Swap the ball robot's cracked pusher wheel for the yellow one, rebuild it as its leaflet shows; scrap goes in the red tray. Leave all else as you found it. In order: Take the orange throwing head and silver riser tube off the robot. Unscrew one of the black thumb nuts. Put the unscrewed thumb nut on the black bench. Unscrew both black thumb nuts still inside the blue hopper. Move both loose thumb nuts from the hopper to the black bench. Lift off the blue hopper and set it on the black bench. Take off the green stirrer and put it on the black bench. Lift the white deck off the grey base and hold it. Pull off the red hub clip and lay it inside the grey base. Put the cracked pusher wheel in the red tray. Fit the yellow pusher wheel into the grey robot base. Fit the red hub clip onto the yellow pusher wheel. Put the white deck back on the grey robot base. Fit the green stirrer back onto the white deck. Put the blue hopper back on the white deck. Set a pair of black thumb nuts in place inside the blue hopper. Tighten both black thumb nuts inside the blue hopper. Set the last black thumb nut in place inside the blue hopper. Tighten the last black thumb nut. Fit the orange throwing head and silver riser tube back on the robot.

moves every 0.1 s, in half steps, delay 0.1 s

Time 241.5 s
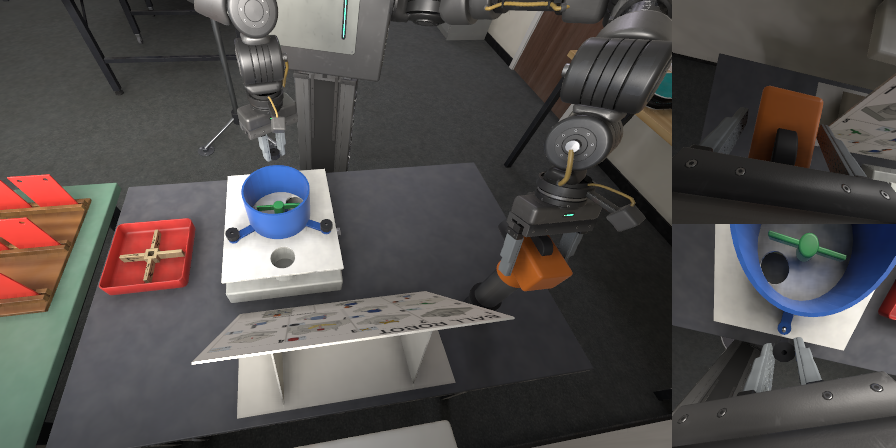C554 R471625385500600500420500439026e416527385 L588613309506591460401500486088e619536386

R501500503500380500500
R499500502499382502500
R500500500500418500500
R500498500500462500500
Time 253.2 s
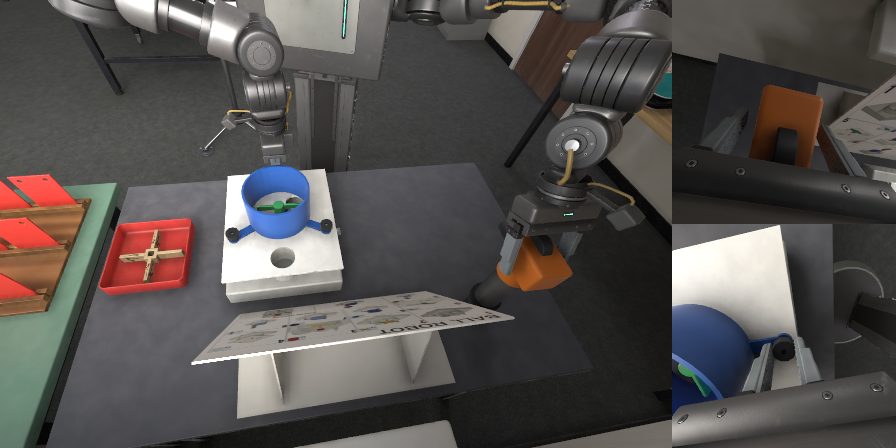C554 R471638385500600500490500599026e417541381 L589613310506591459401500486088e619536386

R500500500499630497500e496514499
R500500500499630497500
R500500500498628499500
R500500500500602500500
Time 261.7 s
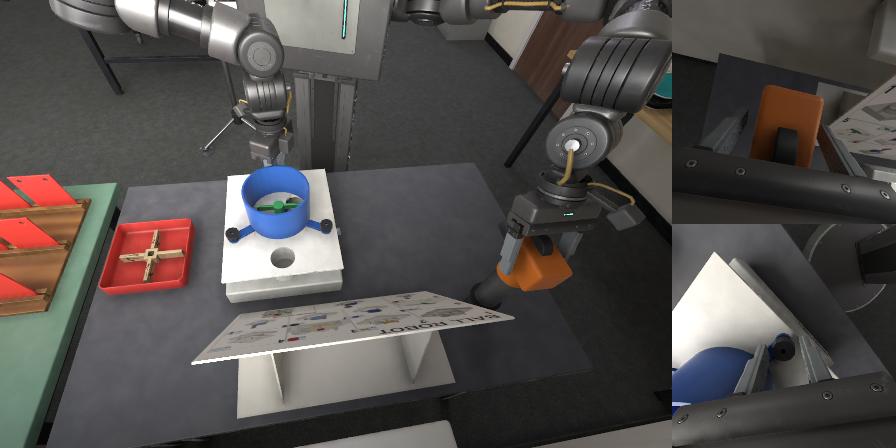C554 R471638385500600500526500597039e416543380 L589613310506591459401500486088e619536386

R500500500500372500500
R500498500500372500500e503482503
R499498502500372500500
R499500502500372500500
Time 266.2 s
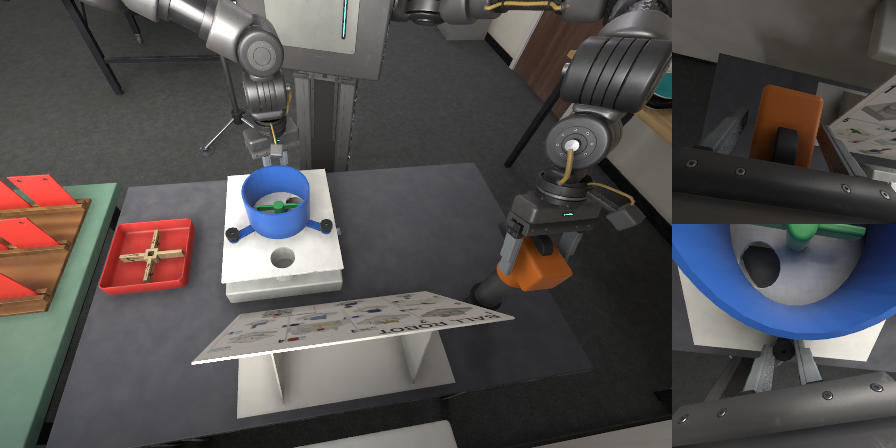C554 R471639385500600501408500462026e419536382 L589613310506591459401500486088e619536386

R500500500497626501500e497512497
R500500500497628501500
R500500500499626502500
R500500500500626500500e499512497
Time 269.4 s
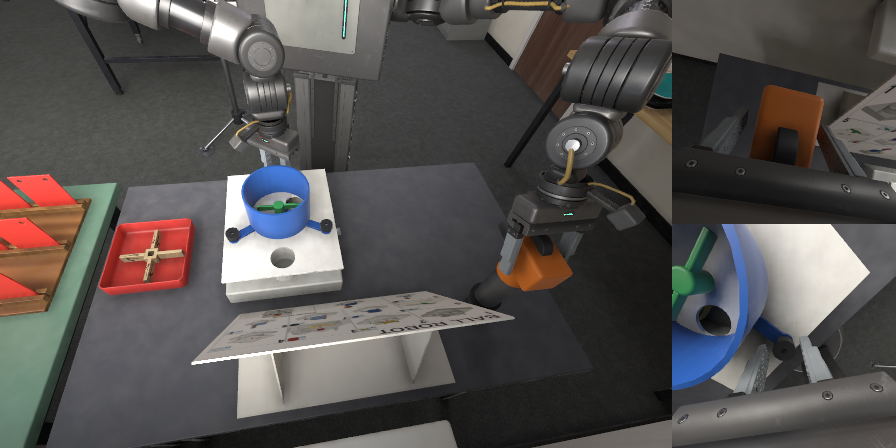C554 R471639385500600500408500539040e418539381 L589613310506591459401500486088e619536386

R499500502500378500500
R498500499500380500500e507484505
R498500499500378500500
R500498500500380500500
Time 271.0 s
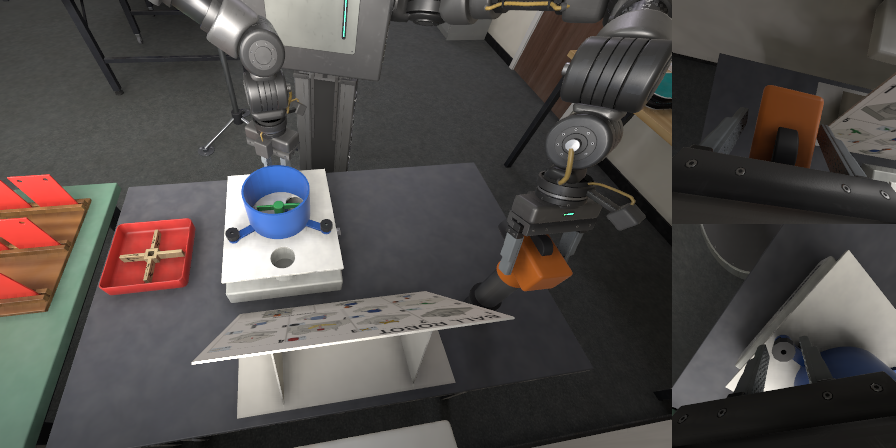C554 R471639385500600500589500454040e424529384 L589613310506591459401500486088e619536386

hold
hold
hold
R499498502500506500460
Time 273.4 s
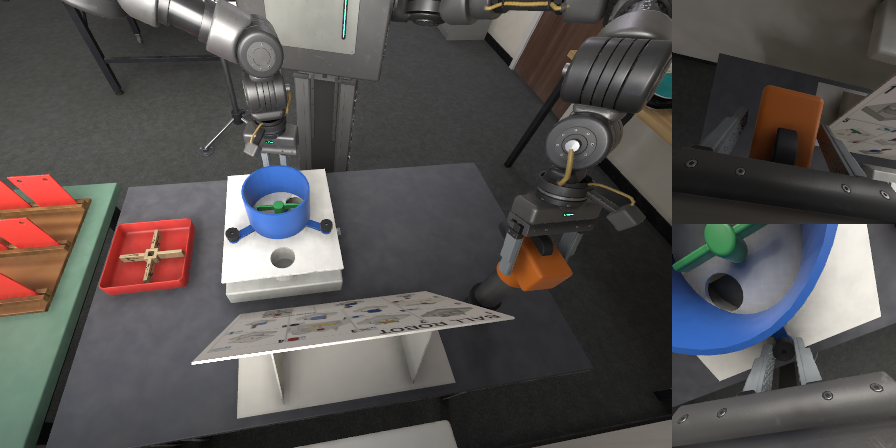C554 R471639385500600500401500511026e418538382 L589613310506591460401500486088e619536386

R499500502500568500500
R501500503500568500500e503502499
R501500503500568500500
R501500503500568500500
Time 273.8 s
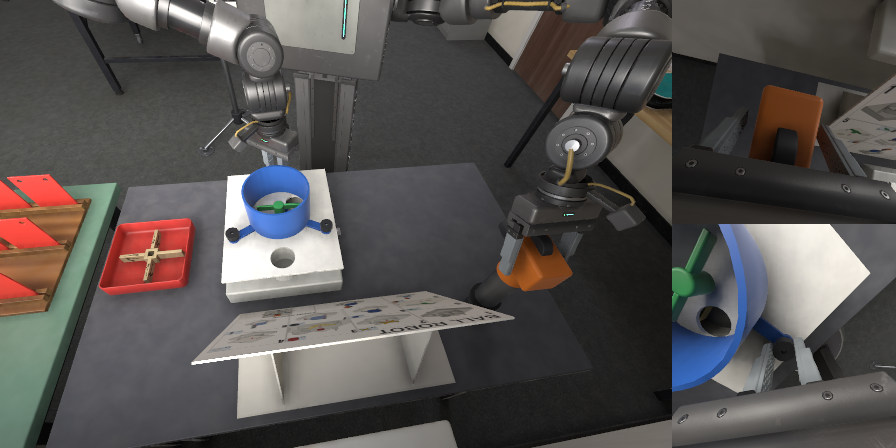C554 R471639385500600500415500553026e418540381 L588613310506591459401500486088e619536386

R501500503500568500500
R499500502500568500500
R500500500500568500500
R498500499500568500500
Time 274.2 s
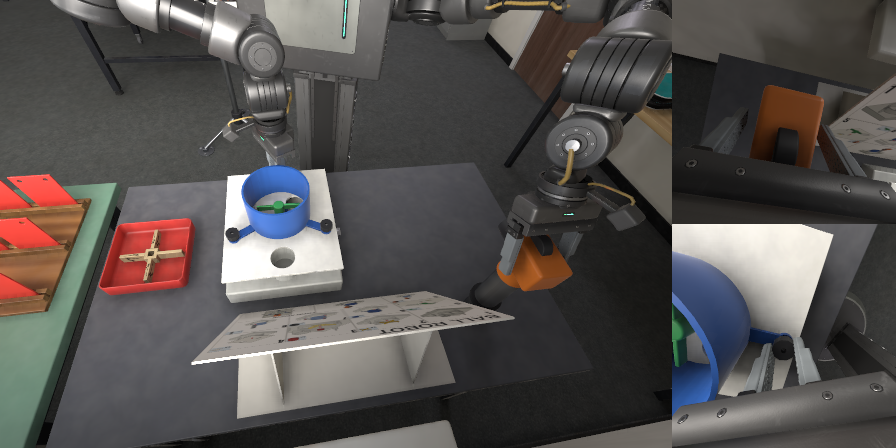C554 R471639385500600500445500584025e417541381 L589613310506591460401500486088e619536386

R498500499500566500500e500504500
R499500502500478500500
hold
hold
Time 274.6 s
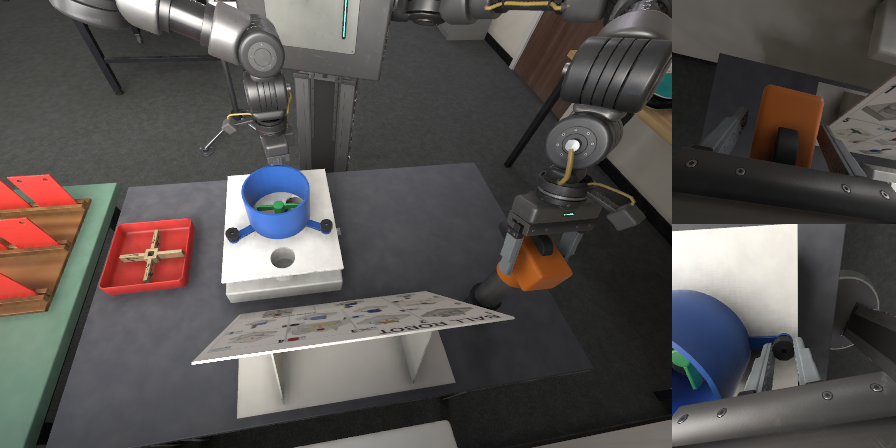C554 R471639385500600500457500590025e417542381 L589613310506591459401500486088e619536386

hold
hold
R499500502500498500517 L499500502500500500460
L499500502500500500460
L500500500500500500460
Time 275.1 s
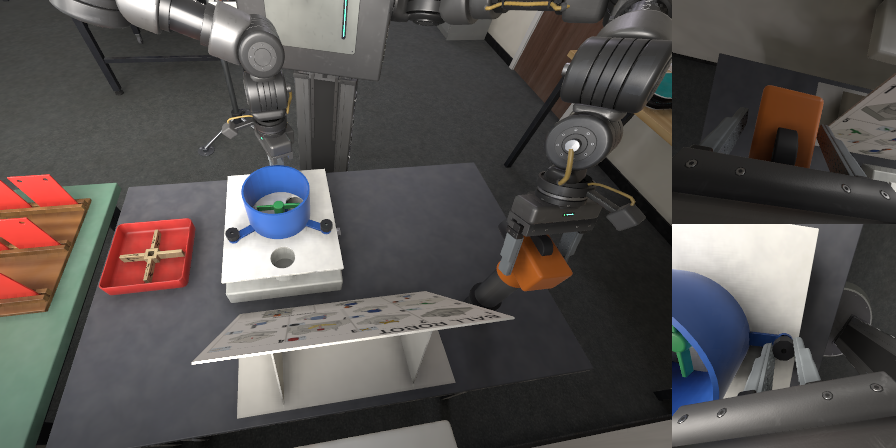C554 R471639385500600500452500587025e417541381 L589613310506591459401500486088e619536386

L500498500500500500460
L500500500500500500460
L500500500500500500490
R500494500 L500500500500500500490
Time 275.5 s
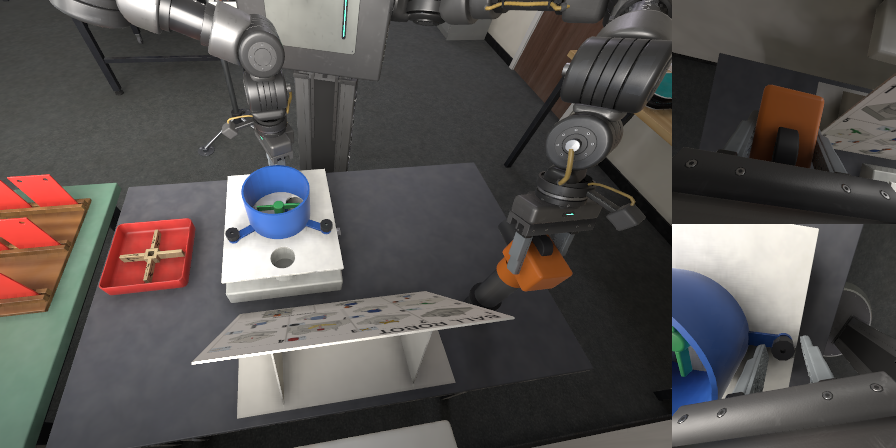C554 R471639386500600500451500587042e417541381 L589613310505591460401500486058e619536386

R500484500 L500500500500500500490
R500466500 L500492500
R500446500 L500480500
R499430497 L498456499
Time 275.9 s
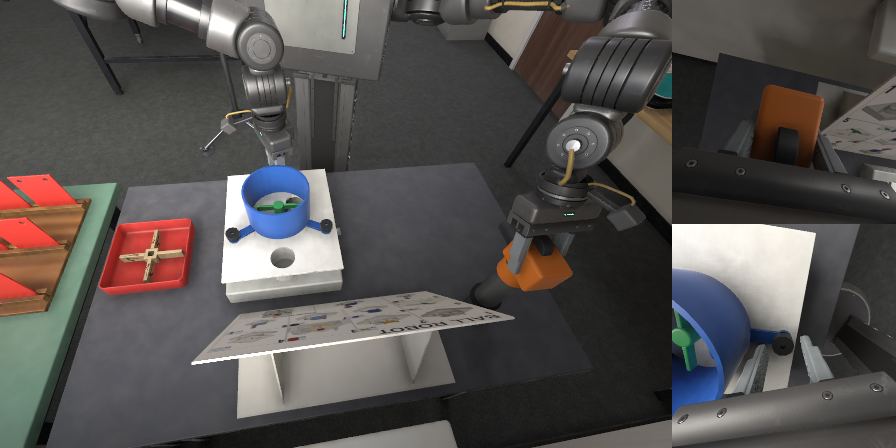C554 R471635385500600500451500587042e417539381 L589613310505591460401500486058e619536386

R497424497500498500500 L497426501
R491430489500494500500 L497402503
R483440475500486500500 L497392503
R471454454500478500500 L490398503e483448511
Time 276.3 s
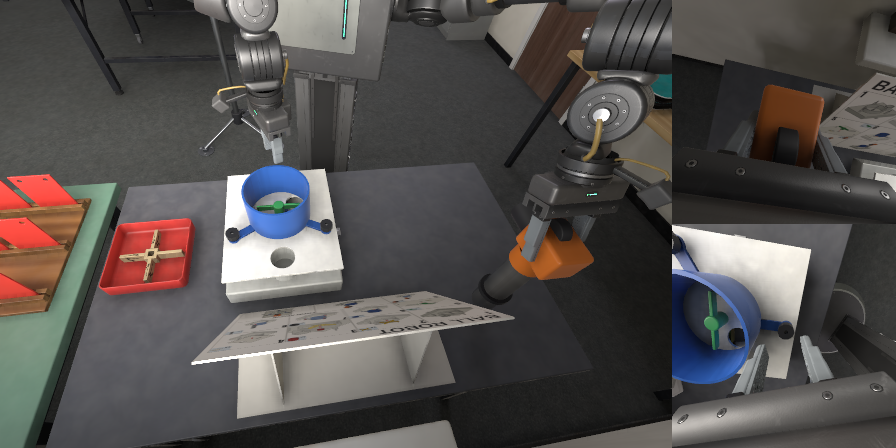C554 R470621384500600500449500586042e414529385 L589599310505591460401499486058e618531387

R462466434500470500500 L480410504e477448507
R454478419500466500500 L458430506e468448502
R449484410500460500500 L433448509e457448496
R448486406500458500500 L407470512e448454486
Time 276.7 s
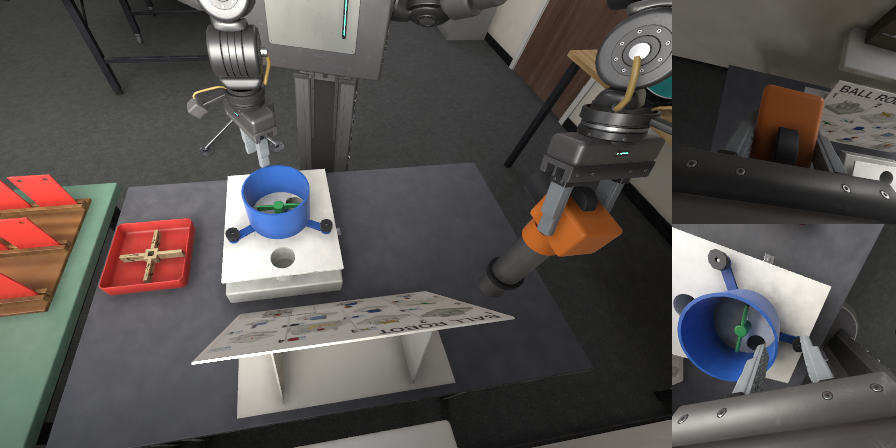C554 R463615371500600500433500574042e408525388 L584584311505591460401499485058e614522389

R445488407500458500500 L389486515e439466475
R446488405498458499500 L380496518e433474468
R448488406498456499500 L375502518e422468469
R449488408498456499500 L375502518e414462474
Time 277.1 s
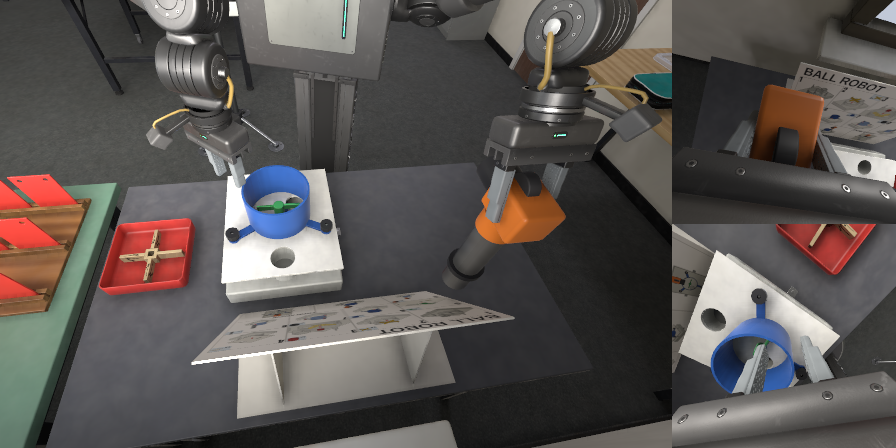C554 R453613353500600500415500553042e406524389 L563582313505591459401499485058e603514385

R449488408499456502500 L375502520e407466474
R451494415497458501500 L376500521e405476474
R459506424497458501500 L377500519e404484473
R467526442498458499500 L378500517e400488476
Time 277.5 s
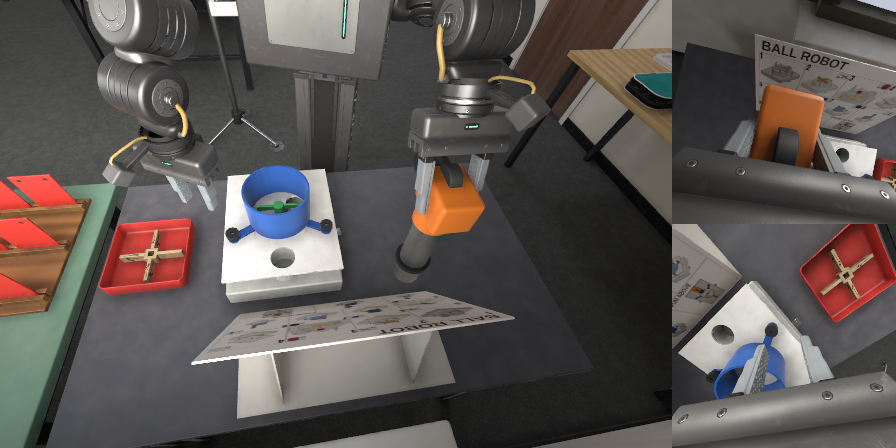C554 R444611336500600500404500528042e411523388 L540583316506591460401500485058e587509380

R476546458500456500500 L373500517e395490479
R485562476500458500500e507546481 L375500520e391494484
R495572490500458500500e496558480 L375500520e386488494
R498568499498466499500e489556483 L377500519e379484507
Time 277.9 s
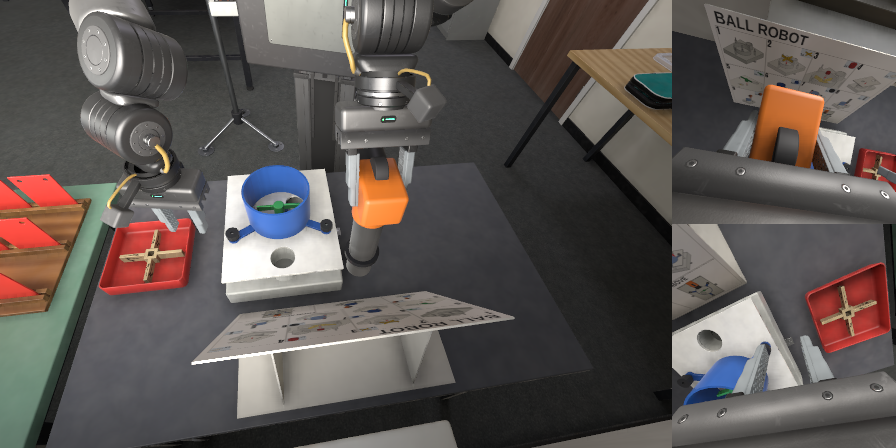C554 R439620328500600501400500500042e415529385 L516584320506591460401500485058e567507375

R499552502498474499500 L375500518e378490511
R499530502497486501500 L379500519e382502510
R501512503 L382498518e387512509
R501502503500498500500 L402498515e405512512
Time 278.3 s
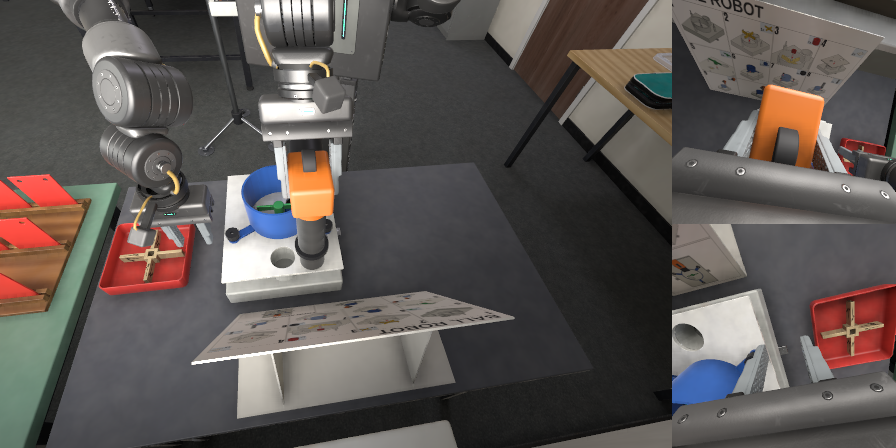C554 R439629328500600500401500485042e413537382 L493585323506591460401500485058e545506377

L428500513500500500500
R500498500500500500500 L461498508
L483498505
hold
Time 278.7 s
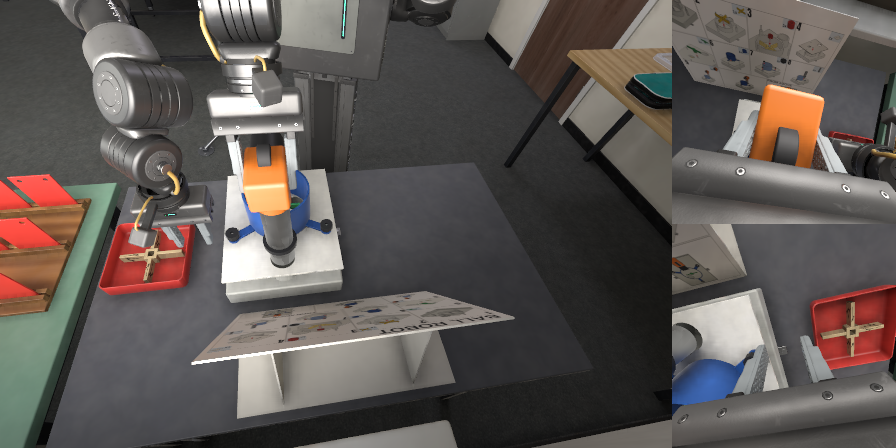C554 R439630328500600500401500484042e414537382 L480585325506591460401500485058e530508378

hold
hold
R499500502
hold
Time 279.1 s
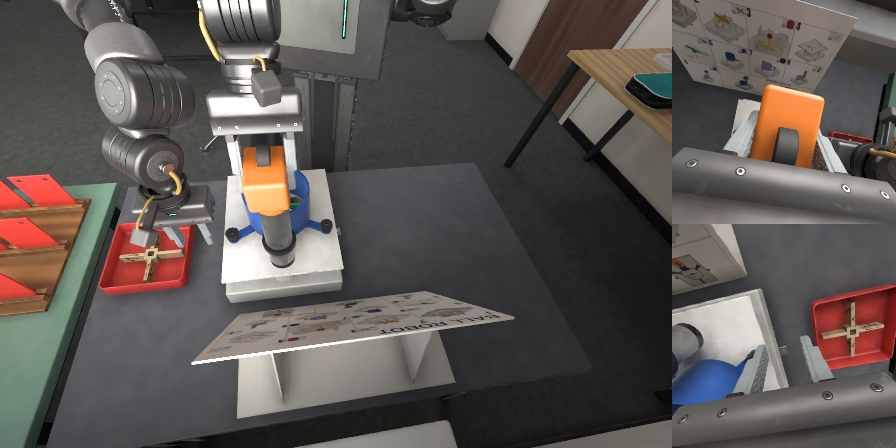C554 R439629328500600500401500484042e414537382 L480585325506591460401500485058e530508379

L501494503
hold
hold
hold
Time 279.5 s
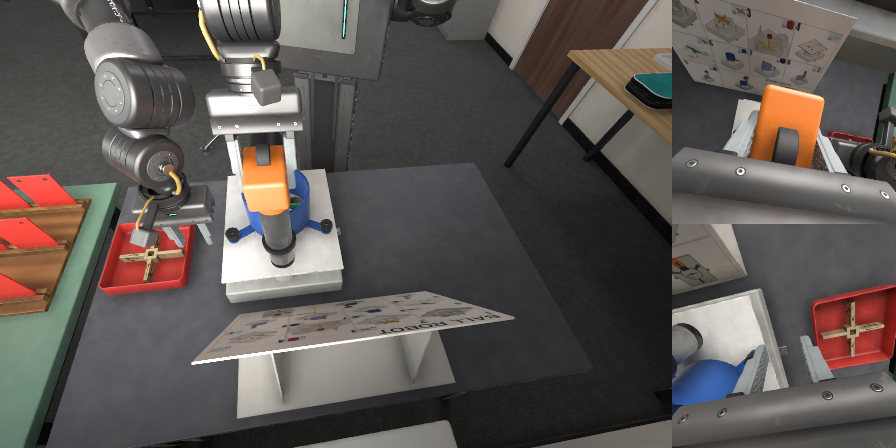C554 R439630328500600500401500484042e414537382 L480585325506591460401500485058e530508379

hold
L499498502
L499500502
L497502501
L497502501
L497502501
L499502502
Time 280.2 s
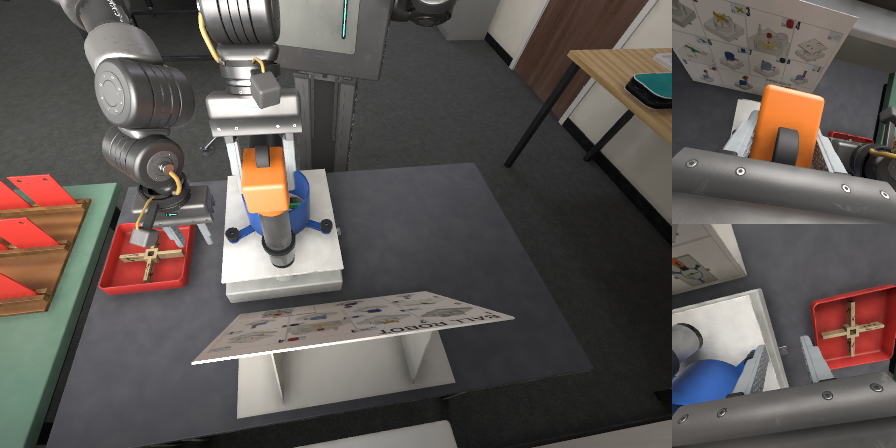C554 R439630328500600500401500484042e414537382 L479586325506591460401500485058e529508378

hold
hold
hold
hold
hold
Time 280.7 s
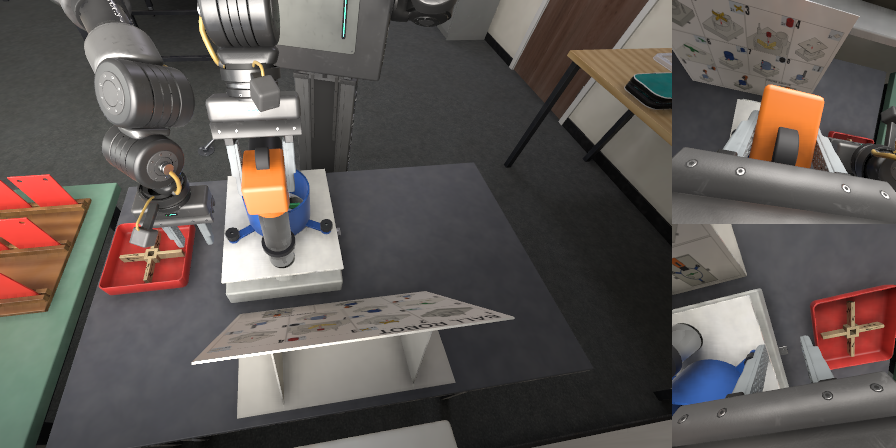C554 R439630328500600500401500484042e414537382 L479586325506591460401500485058e529509378

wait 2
L501498503
hold
L501500503
L499502502
L499506502
L499508502
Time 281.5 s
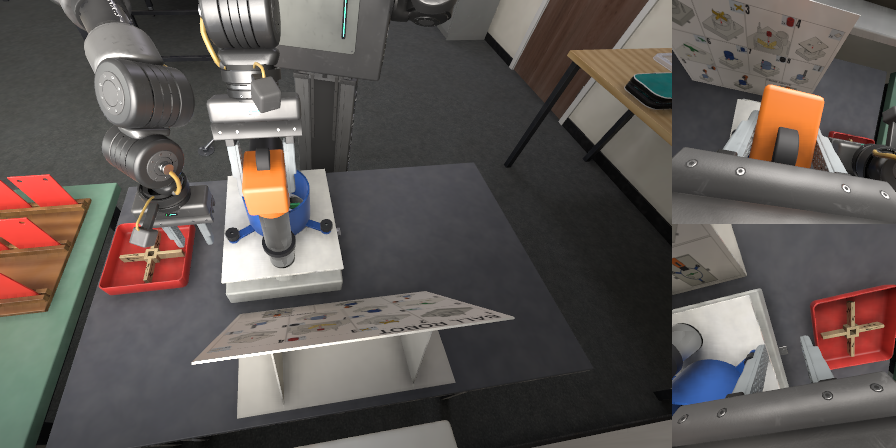C554 R439630328500600500401500484042e414537382 L479587325506591460401500485058e529509378

L499510502
L501510503
R499500502 L499516502
R500500500 L500498500
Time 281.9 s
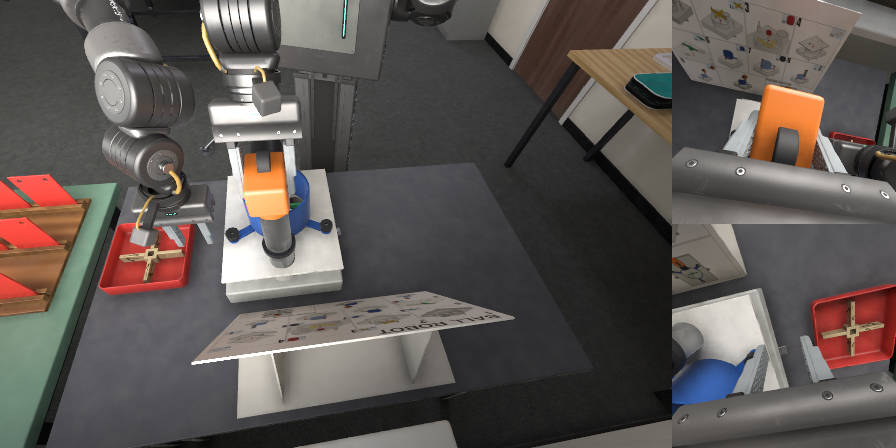C554 R439629329500600500401500484042e414537382 L479588325506591459401500485058e530510377

hold
hold
hold
hold
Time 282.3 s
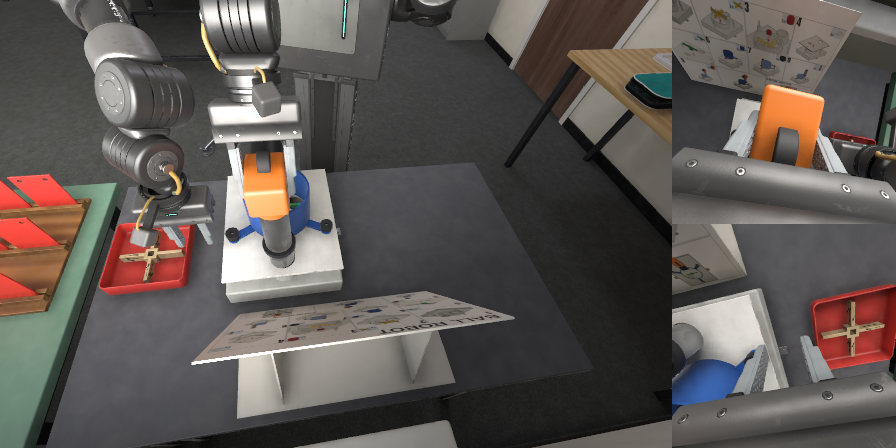C554 R439630328500600500401500484042e413537382 L479588325506592460401500485058e530510377

hold
R500500500
hold
L499502502
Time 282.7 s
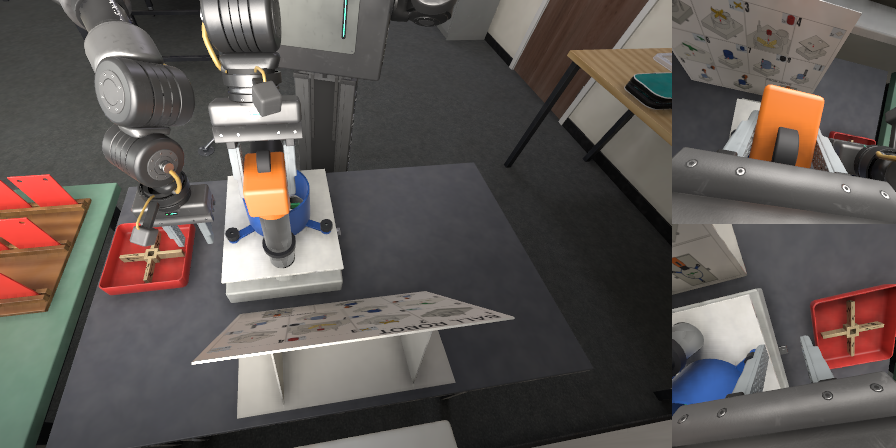C554 R439629329500600500401500484042e414537382 L479588325506591460401500485058e530510377

L499506502
L499510502
L500514500
L498520499
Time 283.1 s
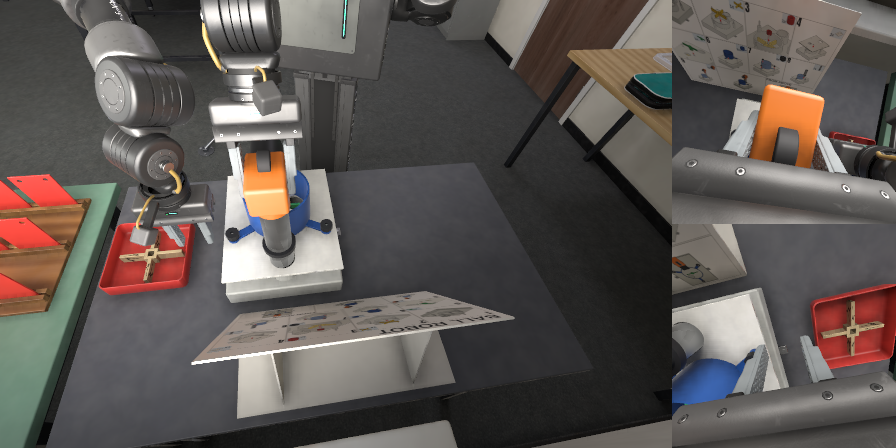C554 R439629329500600500401500484042e414537382 L480588325506591459401500485058e530510377

L498498499
hold
hold
hold
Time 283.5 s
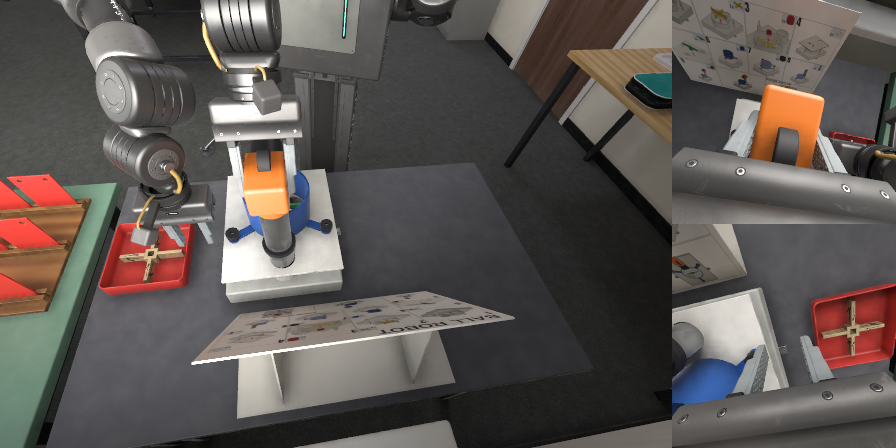C554 R439630329500600500401500484042e414538382 L479588325506591460401500485058e529510377

L501498503
hold
hold
L500496500
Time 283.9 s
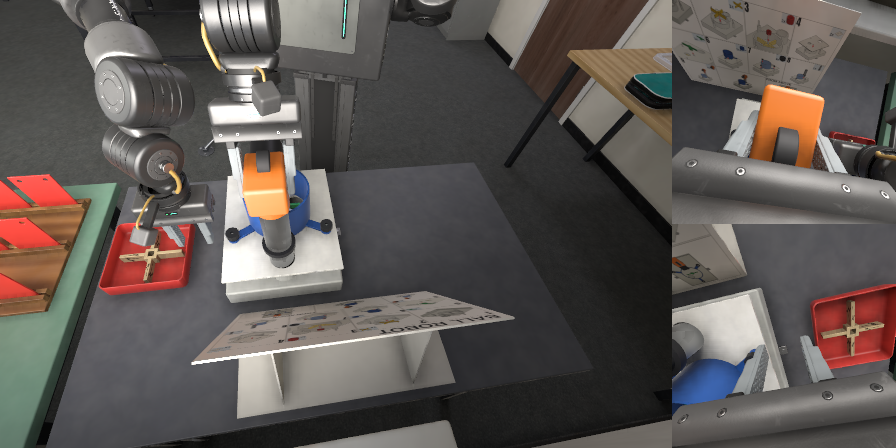C554 R439629329500600500401500484042e414537382 L479588325506591460401500485058e530510377

L499494502
L499490502
L501488503
hold
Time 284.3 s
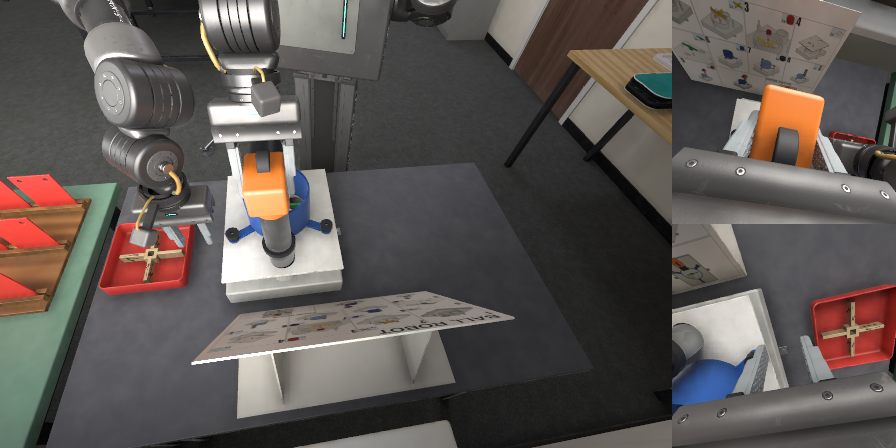C554 R439629328500600500401500484042e414537382 L479588325506591460401500485058e529510377

L501492503
hold
hold
hold
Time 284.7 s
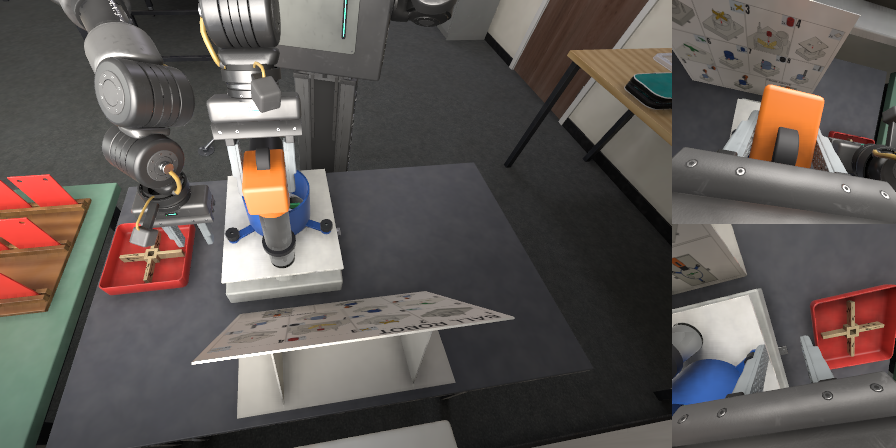C554 R439629329500600500401500484042e414537382 L479587325506591460401500485058e530509378

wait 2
L499498502
L500498500
L500500500
L500500500
L499502502
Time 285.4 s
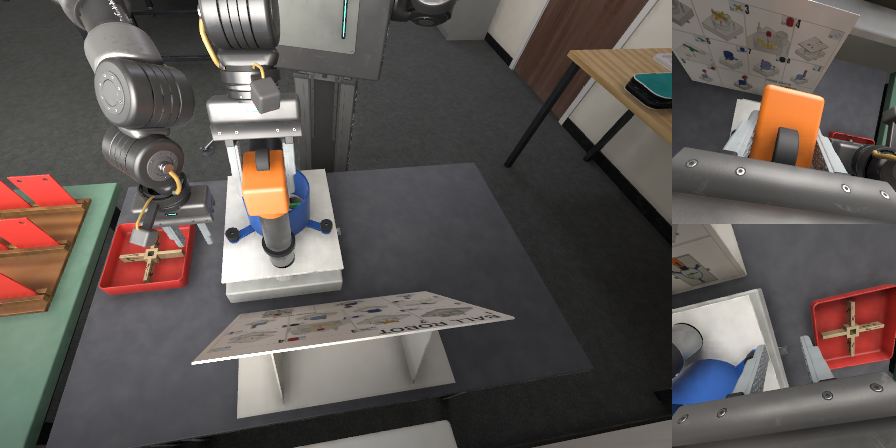C554 R439629329500600500401500484042e414537382 L479587325506591460401500485058e529509378

L499504502
L501508503
L501510503
L501512503
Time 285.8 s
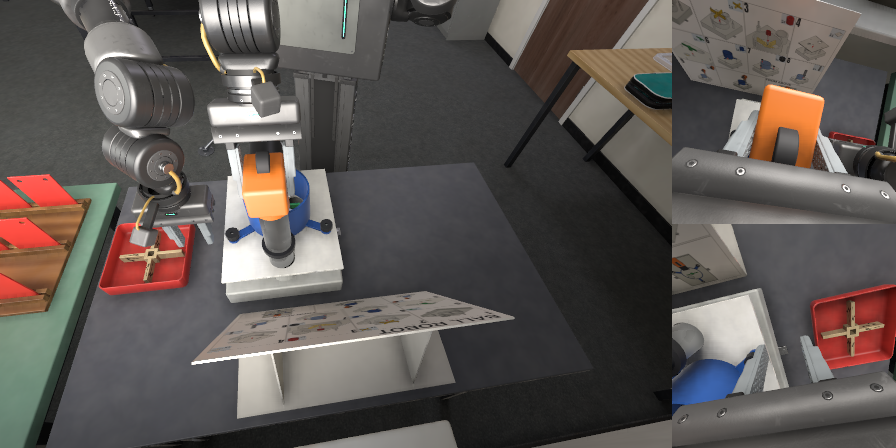C554 R439629329500600500401500484042e414537382 L479588325506591460401500485058e529510377

L500516500
L500498500
hold
hold
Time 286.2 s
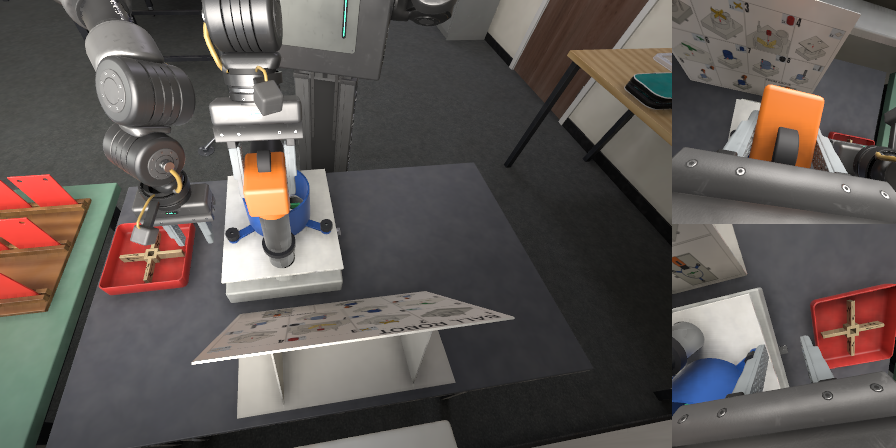C554 R439629329500600500401500484042e414537382 L479588325506591459401499485058e530510377

L500498500
hold
hold
hold
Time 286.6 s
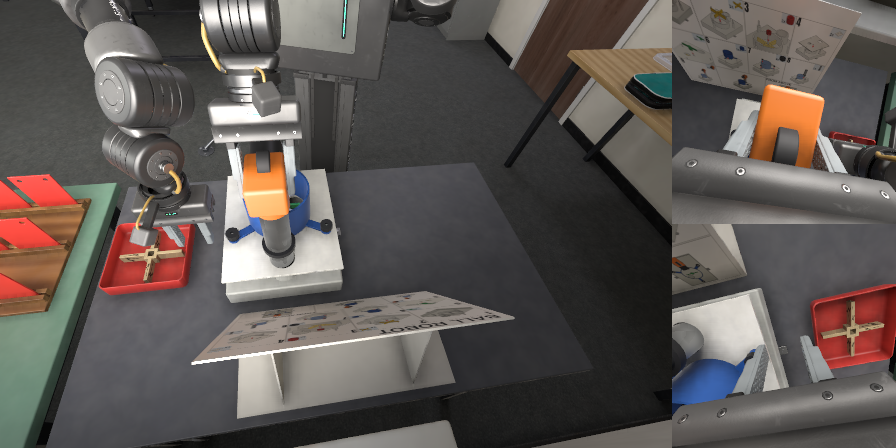C554 R439629329500600500401500484042e414537382 L479588325506591460401500485058e530510377

L500500500
L500504500
L499508502
L500512500
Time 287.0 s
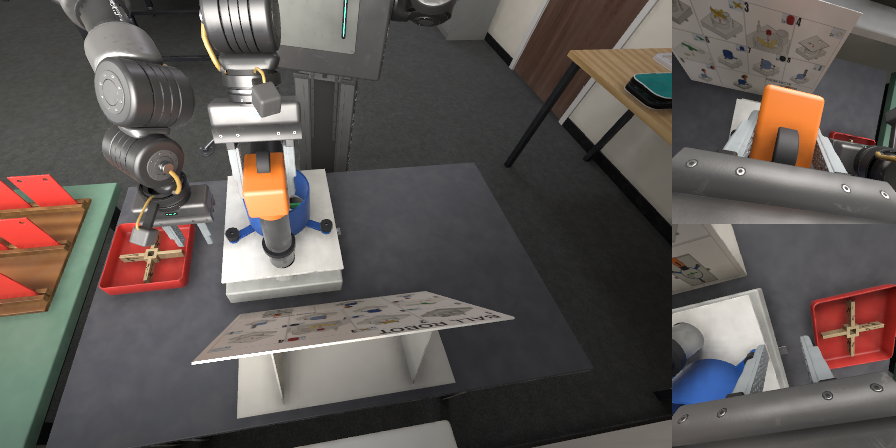C554 R439629329500600500401500484042e414537382 L479588325506591460401500485058e530510377

L500516500
L501498498
hold
L499498497
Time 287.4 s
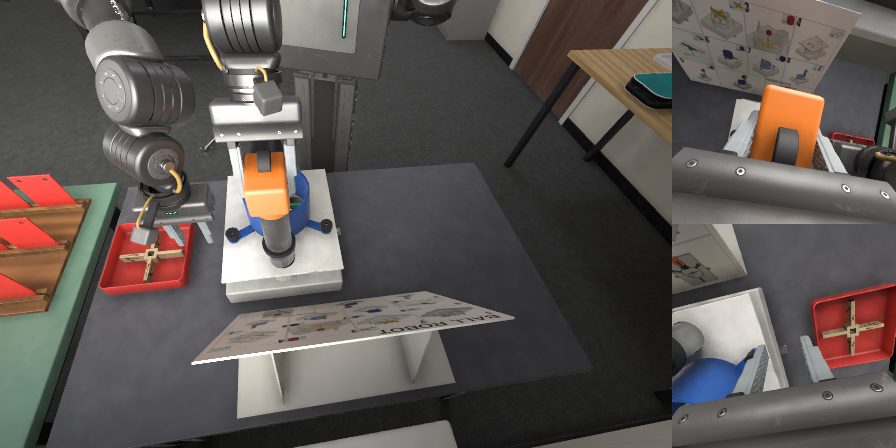C554 R439629329500600500401500484042e414537382 L480588325506591459401500485058e530510377

hold
hold
hold
hold
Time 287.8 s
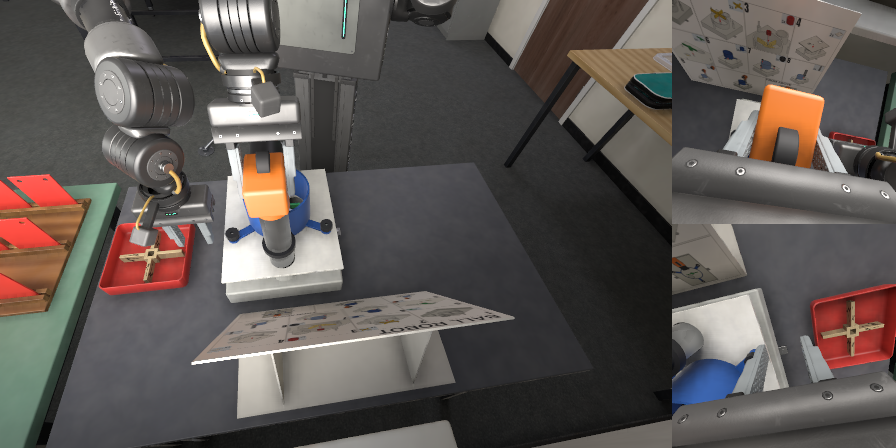C554 R439629329500600500401500484042e414537382 L479588325506591460401500485058e529510377

L500496500
L499492502
L499490502
L499488502
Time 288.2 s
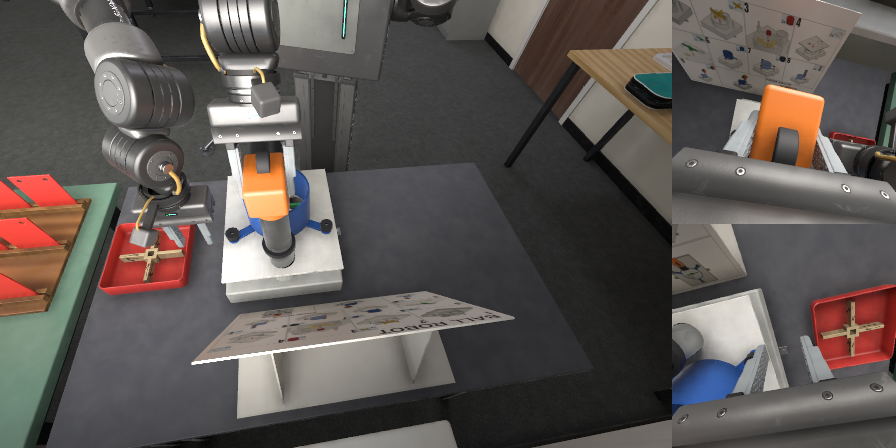C554 R439630328500600500401500484042e414537382 L479588324506591460401500485058e529510377

hold
L501494503
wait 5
L500498500
hold
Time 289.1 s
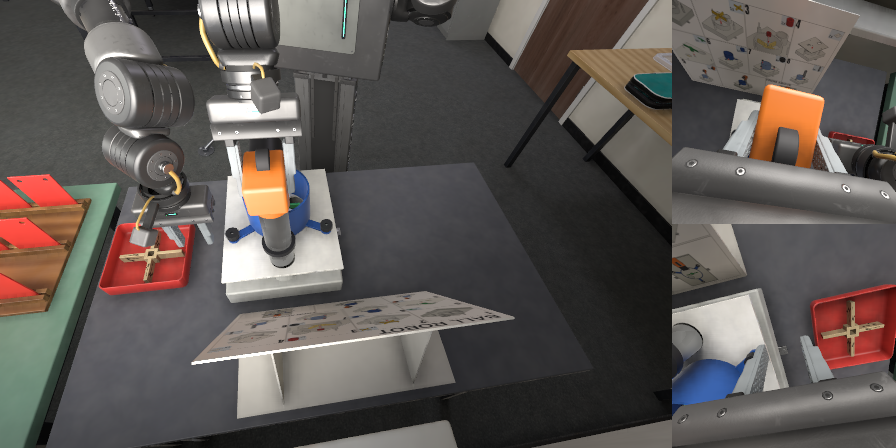C554 R439629329500600500401500484042e414537382 L479587325506591460401500485058e530510377

L500500500
L499502502
L499504502
L499506502
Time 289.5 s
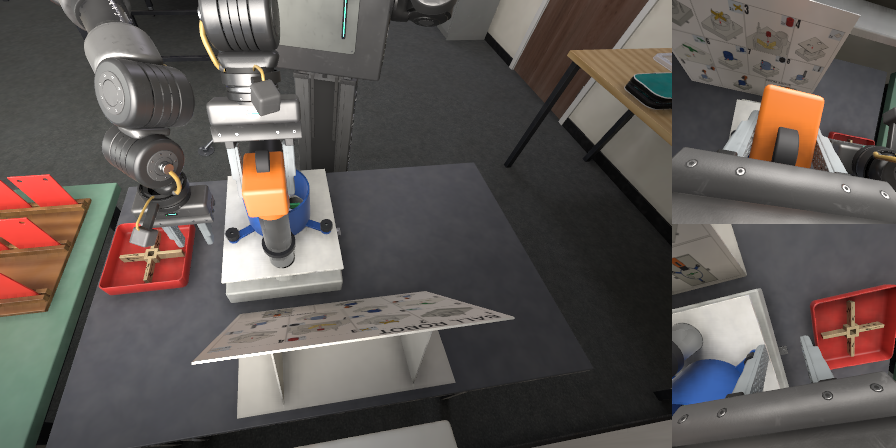C554 R439629329500600500401500484042e414537382 L479588324506591460401500485058e529510377

L501508503
L501512503
L499516502
L500498500
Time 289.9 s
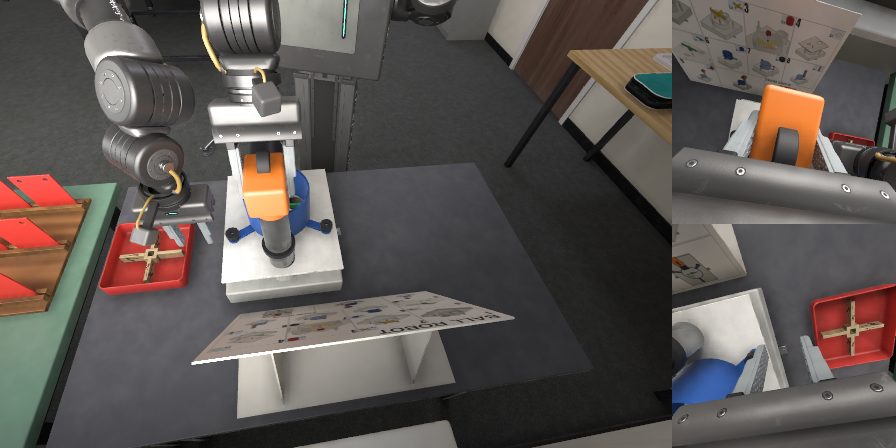C554 R439629329500600500401500484042e414537382 L479588325506591459401500485058e530510377

hold
hold
L500498500
hold
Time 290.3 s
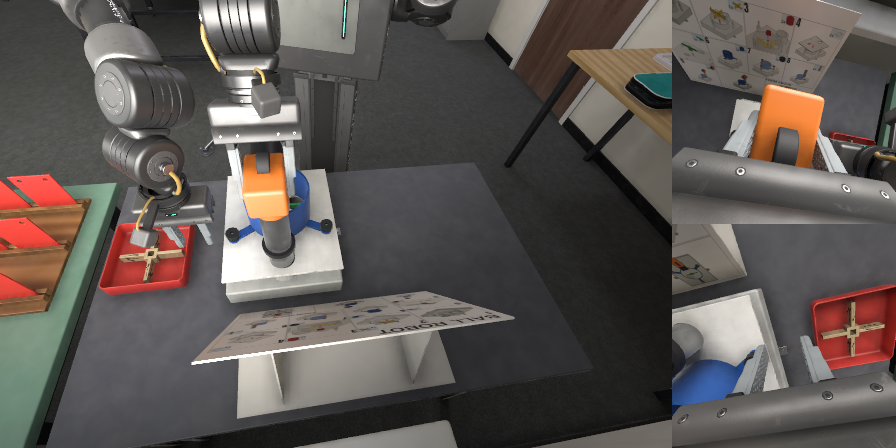C554 R439630328500600500401500484042e414537382 L479588324506592460401500485058e530510377

hold
hold
L500500500
L499502502
